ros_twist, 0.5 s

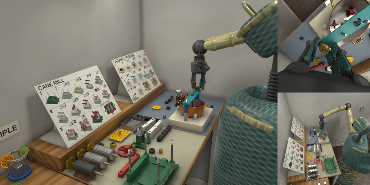R 640 -313 179, -1 0 -100, 44 90 0, 36. Base. Camera -284 712 632, 79 -51 -34, -55 -83 -3

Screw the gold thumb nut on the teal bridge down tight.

twist: {linear: {x: -0.001, y: 0.001, z: -0.001}, angular: {x: 0.01, y: 0.00, z: 2.03}}
gripper: {position: 0.036}
cmd_vel: {linear: {x: 0.000, y: 0.000}, angular: {z: 0.000}}
